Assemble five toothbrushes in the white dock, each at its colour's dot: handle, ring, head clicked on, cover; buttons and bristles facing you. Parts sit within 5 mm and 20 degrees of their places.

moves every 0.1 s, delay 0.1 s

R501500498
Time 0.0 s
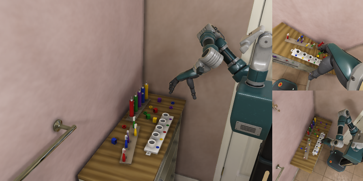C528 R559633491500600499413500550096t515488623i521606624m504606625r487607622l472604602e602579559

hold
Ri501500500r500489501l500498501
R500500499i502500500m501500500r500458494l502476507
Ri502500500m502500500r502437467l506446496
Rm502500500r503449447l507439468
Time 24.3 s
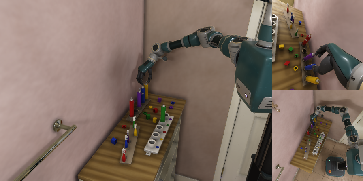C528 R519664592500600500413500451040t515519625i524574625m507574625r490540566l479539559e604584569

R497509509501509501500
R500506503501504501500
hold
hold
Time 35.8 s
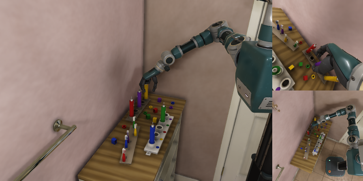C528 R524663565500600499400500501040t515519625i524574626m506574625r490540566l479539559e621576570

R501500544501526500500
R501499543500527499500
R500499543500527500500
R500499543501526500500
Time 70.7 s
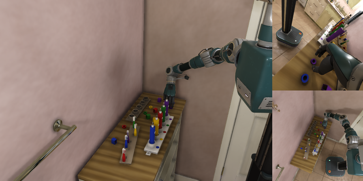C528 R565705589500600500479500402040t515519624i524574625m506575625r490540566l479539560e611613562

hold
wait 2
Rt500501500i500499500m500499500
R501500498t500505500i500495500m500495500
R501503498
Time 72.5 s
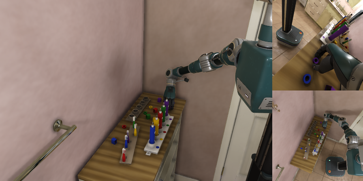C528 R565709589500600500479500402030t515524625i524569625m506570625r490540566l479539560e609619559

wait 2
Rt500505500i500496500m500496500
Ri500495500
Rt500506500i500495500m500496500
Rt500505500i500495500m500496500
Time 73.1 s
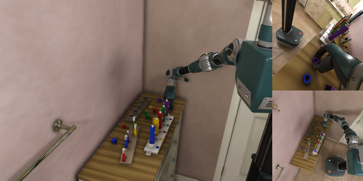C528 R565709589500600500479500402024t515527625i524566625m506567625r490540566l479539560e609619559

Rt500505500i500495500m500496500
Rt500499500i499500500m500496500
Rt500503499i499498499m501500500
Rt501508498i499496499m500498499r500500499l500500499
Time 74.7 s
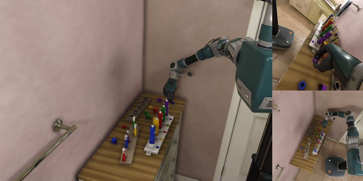C528 R563693583500600501455501411017t515531624i524563626m507563625r490541558l479541552e623596568

R499487491499506500500t501510497i499494498r500501499l500501499e502482502
R499487489499506500500r500502499e509490500
R499484487500508500500e520499498
R497475484500512500500e539508492
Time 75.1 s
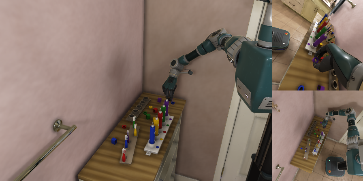C528 R561688580500600500447500415017t515531624i524563625m507563625r490542556l478542551e624587569

R495466481500516501500e545511489
R493462479500518501500e542513487
R492462479500519500500e537511486
R490464479500519500500e531513486
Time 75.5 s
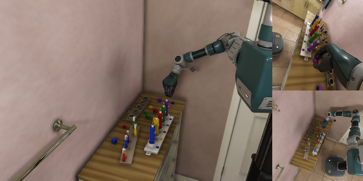C528 R560676573500600500431500428017t515531624i524563625m507563625r490543556l478542551e641591565

R490467477500519500500e525513487
R489473474500519500500e519515488
R489482472500519500500e514517489
R489495471499518500500t502510498e508520490
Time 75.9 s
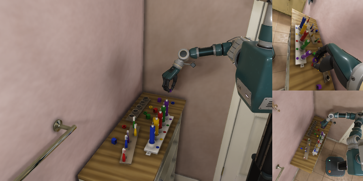C528 R556663564500600501414500449017t515531624i524563625m507563625r490543556l478542551e652596560

R489506472499515500500e504523491
R492512481500510500500e501520493
R496512490500505501500e501515494
R499507496500502500500e500507497
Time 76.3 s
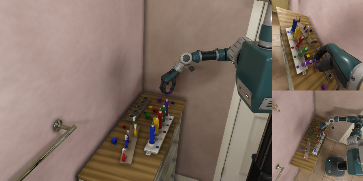C528 R552664554500600500405500467017t515531625i524563625m507563625r490543556l478542551e654604557

hold
hold
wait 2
R500500499
R500501499
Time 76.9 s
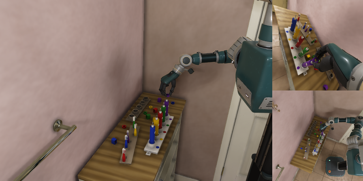C528 R551666554500600500405500469017t515531625i524563625m507563625r490543556l478542551e654606556

hold
R500501499
hold
hold
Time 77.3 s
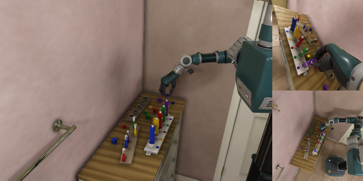C528 R551666554500600500405500469017t515531625i524563625m507563625r490543556l478542551e654606556

R500500500
R499500501e500508497
R499501501e500513495
R500502501e500513495
R500506500e500511495
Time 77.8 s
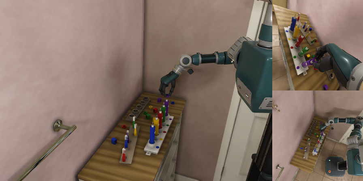C528 R551666554500600500405500469017t515531625i524563625m507563625r490543556l478542551e654609555

R500510499e499512495
R500513498e499513494
R500513498e499513494
R500510499
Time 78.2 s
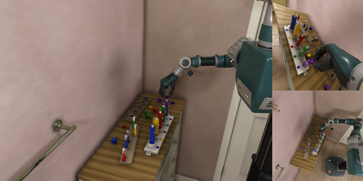C528 R551670555500600500405500469017t515531625i524563625m507563625r490543556l478542551e654613553

R500509499
R500507499
R500507499
R500505499t502512496i499493498m499497499
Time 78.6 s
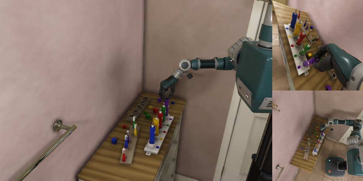C528 R551674555500600500405500469017t515531625i524563625m507562624r490543556l478542551e653616552

Rt502514496m499496499
Ri498492498
hold
Rt501510497i499494498m500497499
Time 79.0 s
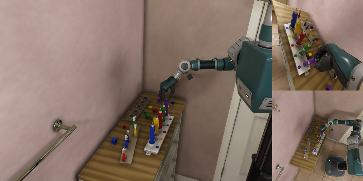C528 R551675555500600500405500469016t515531624i525563625m506562625r490543556l478542551e653616552

Rt500503499i500498499m500499499
R500500499t500499500i501500500m500501500
R500499499t500499500i500501500
R500498499t500499500i500502500m500502500
R500493499t500498500i500503500m500503500
R500486500500501500500t500494500i500506500m500506500r500499501l500499501
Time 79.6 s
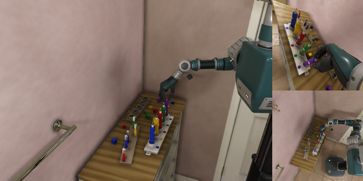C528 R551675555500600500405500469021t515529624i525565625m506564625r490543556l478542551e653616552

R502475503500504500500t500492500i500507500m500507501r500499502
R505468509500507500500t500494500i499505500r500498506l501498505
R511474525501511500500r500499504l501499503e509505492
R517490540500514500500m501501500l501499506e508515486
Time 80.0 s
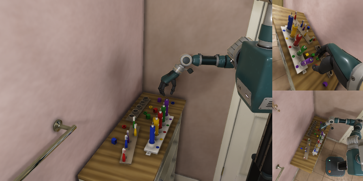C528 R552664558500600500403500476035t515522624i524572625m506571625r490541560l478540554e655614552

R519510547500516500500r500498503
R518524545500516500500m500501500r500498503l500499504
R516533541501516500500r500499503l500500502
R515538537501515500500
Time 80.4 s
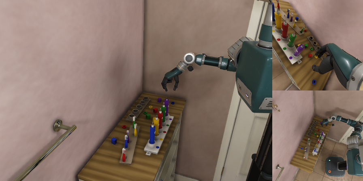C528 R559668574500600500400500495036t515521624i524572625m506572625r490539563l479539559e658620546

R515540535501515500500r500501501
R515541535501515500500r500501501
R514541535501515500500r500501501
R514541535501515500500
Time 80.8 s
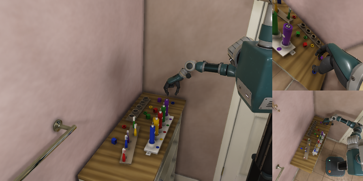C528 R566686591500600500402500519036t515521624i524572625m506572625r490540565l479539560e657625543

R512539531500513500500r500500501
R510535525500511500500
R507527515501508500500
R504518507
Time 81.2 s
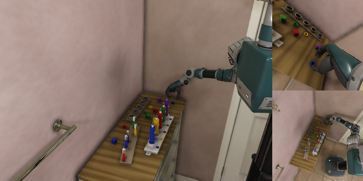C528 R570701604500600499406500535036t515521624i524572625m506572625r490540566l479539560e651631542

R501508502
hold
hold
hold
hold
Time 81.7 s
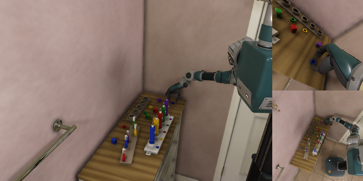C528 R571705605500600500407500537036t515521624i524572625m506572625r490540566l479539560e649633541

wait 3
R500498499e501492507
Re504480516
R500499499e504470523
R500500498500501500500e501467524
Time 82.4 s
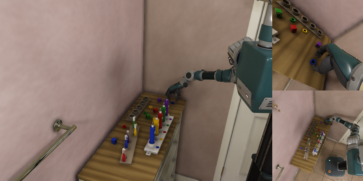C528 R571705605500600500407500537036t515521624i524572625m506572625r490540566l479539560e650629544

Re498468523
R500499498e495470521
Re494481514
hold
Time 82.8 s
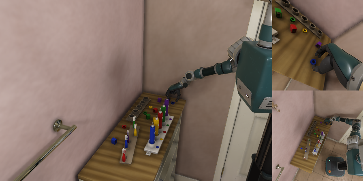C528 R571705605500600501407500538036t515521624i524572625m506572625r490540566l479539560e650616553

hold
hold
R500500498t500503500i500497500m500497500
R500502498t500505499m500498499r500500499
R500504498t500503500m500497500r499500500
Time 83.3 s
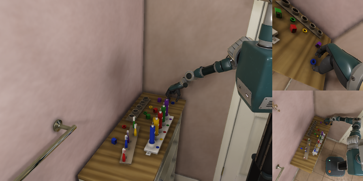C528 R571705605500600500407500538035t515522624i524572625m506572625r490540566l479539560e650613555

R500505498t500504499i500498499m500498499
R500505498t500499500i500499500m500499500
R501505497
R500505497i500501501r501500500
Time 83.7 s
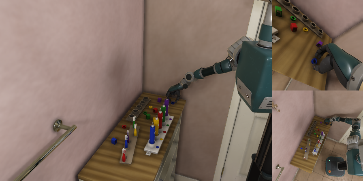C528 R571707605500600500407500538028t515526624i524569625m506569625r490540566l479539560e649615554

R500505498i500501500
R500505498
R501504498
R500502498
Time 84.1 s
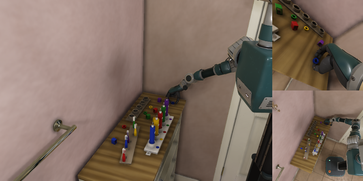C528 R571710605500600500407500538030t515524624i524569625m506569625r490540566l479539560e648617553

R500499498
hold
Rt500500501
hold
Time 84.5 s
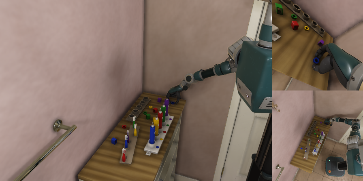C528 R571710604500600500407500538030t515524624i524569625m506569625r490540566l479539560e648617553

hold
hold
Rt500506500i500495500m500496500
hold
R500500499t500507499i500495500m500496500
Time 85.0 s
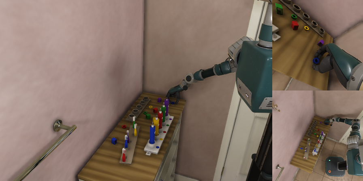C528 R571709604500600500407500538027t515525625i524567625m506567625r490540566l479539560e648617553

R500500499500500500500t500507499i500495500m500496500
Ri500495500m500496500
Rt500499500i500495500m500501500
Rt500503499i500499499m500499499
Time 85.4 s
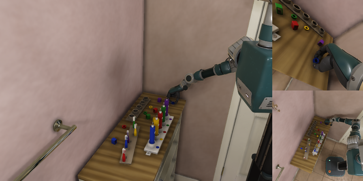C528 R571709605500600500407500538018t515529625i524562626m506564625r490540566l479539560e648617553

Rt501508498i499498499m500497499r500500499l500500499
Rt501514496i499496498m500494498r500500497l501500497
Rt501514496i499494498
R499496499m500494498r500500497
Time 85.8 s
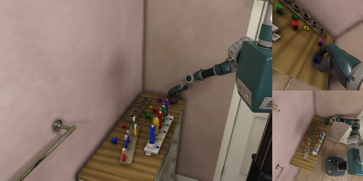C528 R571710605500600500407500538017t515531624i524562625m506564625r490540565l479539559e648617553

R499490499r500500497l500500498
R496481494l500500498
R489473484500501500500r500500497l500500498
R480467472500502500500r500500497l500501498e508483504
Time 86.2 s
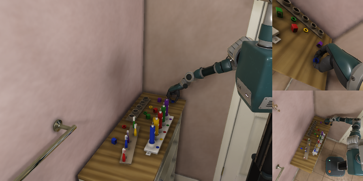C528 R570705603500600500407500538016t515531624i524561625m506564625r491540561l479540555e650614554

R473466463e509498496
R470467459500502500500r499501498l500501498
R469468459500502500500
R468469459500502500500
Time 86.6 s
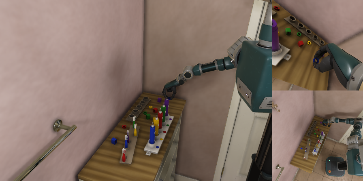C528 R560691589500600501408500540016t515531624i524561625m506564625r490540558l479541553e654611554

R469469459500502500500r500501499l500501498
R469469459499502500500
R469469459499502500500
R468470459500502500500r500501499
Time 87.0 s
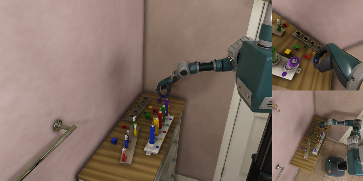C528 R547679573500600500410500543016t515531624i524561625m506564625r490541557l478542551e651616552

R469470459500502500500e473501512
R470471457
R472473455500502500500
R475477451500502500500
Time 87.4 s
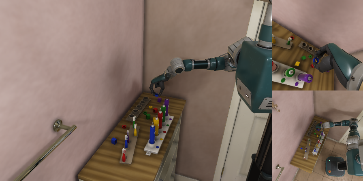C528 R535667556500600500411500546016t515531624i524561625m506564625r490542556l478542551e641617556

R480482447499502500500
R486489444499502500500
R491495442
R494499440500502500500
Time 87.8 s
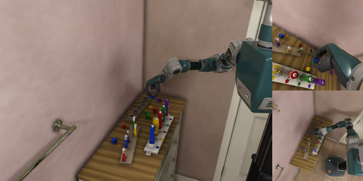C528 R527661535500600500413500549016t515531624i524561625m506564625r490542556l478542551e626620558

R496501439
R497502439499502500500
R497503440499502500500
R497504442
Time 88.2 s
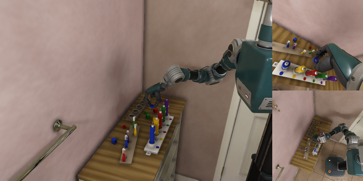C528 R525661511500600500414500551016t515531624i524561625m506564625r490542556l478542551e612634549

R497506446500501500500e470524465
R498508456500501500500e478518471
R500510472e489511481
R501509486e498506490
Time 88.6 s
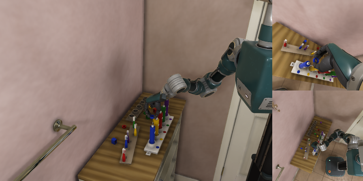C528 R524663492500600500415500553016t515531624i524561625m506564625r490542556l478542551e600645534

R501505495500501500500t501511497m500493497r500501500e500502497
hold
hold
hold
